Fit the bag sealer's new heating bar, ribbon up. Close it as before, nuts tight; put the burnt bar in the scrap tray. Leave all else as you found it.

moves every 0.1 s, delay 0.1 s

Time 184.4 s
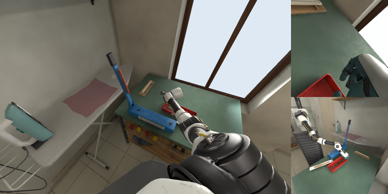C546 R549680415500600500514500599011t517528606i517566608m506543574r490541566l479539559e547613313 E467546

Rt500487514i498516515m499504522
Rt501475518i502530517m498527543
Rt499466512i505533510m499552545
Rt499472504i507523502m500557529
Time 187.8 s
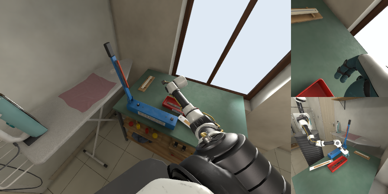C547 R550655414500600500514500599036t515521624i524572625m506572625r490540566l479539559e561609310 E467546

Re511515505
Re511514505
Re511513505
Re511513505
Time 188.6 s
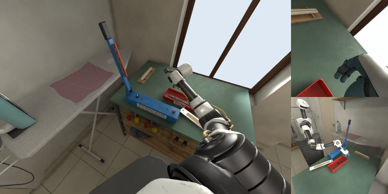C549 R552636410500600500514500599036t515521624i524572625m506572625r490540566l479539559e572602309 E467546

Re509507505
R499498499e507505504
Re505504503
R500500498
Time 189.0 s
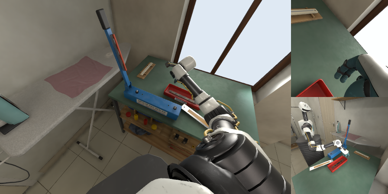C550 R554628408500600500514500599036t515521624i524572625m506572625r490540566l479539559e577597309 E467546

hold
hold
hold
hold
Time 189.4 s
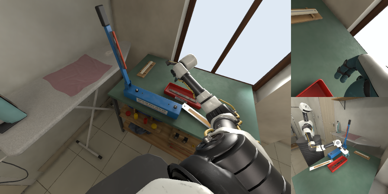C550 R554626407500600500514500599036t515521624i524572625m506572625r490540566l479539559e579596308 E467546

hold
hold
B501500500
B506500502
B514500506
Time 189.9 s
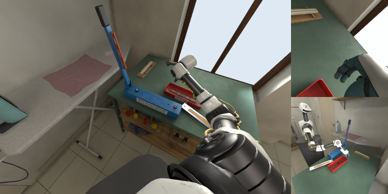C550 R554627408500600500514500599036t515521624i524572625m506572625r490540566l479539559e578596308 E467546

B522500509
B530500512
B538500515
B543500518
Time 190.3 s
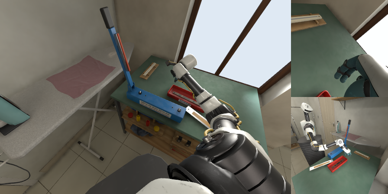C550 R554626408500600500514500599036t515521624i524572625m506572625r490540566l479539559e578596309 E467546

B547500519
B549500521
B551500521
B551500521
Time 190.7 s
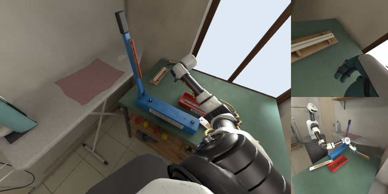C550 R554627408500600500514500599036t515521624i524572625m506572625r490540566l479539559e578596309 E467546

B551500521
B548500520
B543500518
B537500515
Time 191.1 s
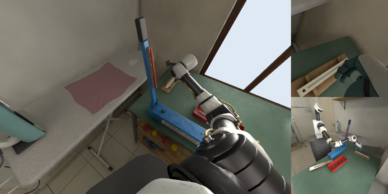C550 R554627407500600500514500599036t515521624i524572625m506572625r490540566l479539559e579596308 E467546

B531500513
B523500509
B515500506
hold
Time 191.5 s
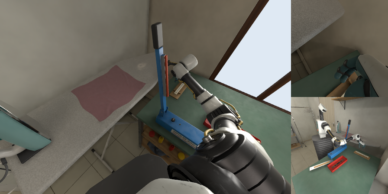C550 R555627407500600500514500599036t515521624i524572625m506572625r490540566l479539559e580595307 E467546

hold
hold
R502494501500496500500 B500500500
R504491507500492500500
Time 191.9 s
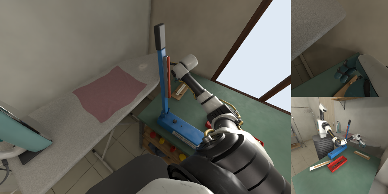C550 R554626407500600500514500599036t515521624i524572625m506572625r490540566l479539559e579595308 E467546

R510491512500485500500
R516496514500479500500
R521501512500474500500
R523504508501472500500
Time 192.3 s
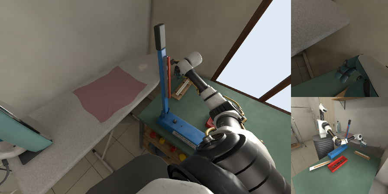C550 R558625411500600499497501600036t515521624i524572625m506572625r490540566l479539559e581591310 E467546

R523507502501471500500
R522509498501470500500
R520510492500470500500
R519511488500470500500
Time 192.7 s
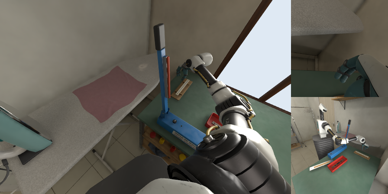C550 R566628413500600500460500592036t515521624i524572625m506572625r490540566l479539559e584584312 E467546

R516513484501472500500
R513514484501474501500
R509514486500480500500
R504512489500486500500
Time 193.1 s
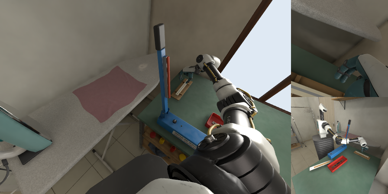C550 R573633409500600500430500571036t515521624i524572625m506572625r490540566l479539559e584581314 E467546

R501507493500493500500
R500502495500497500500
hold
hold
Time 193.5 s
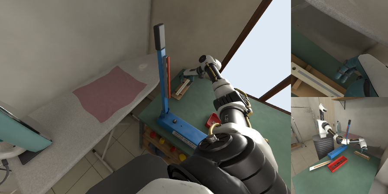C550 R575637407499600500421499561036t515521624i524572625m506572625r490540566l479539559e582582315 E467546

hold
hold
R499505499
R498513500
R498520500500500499500
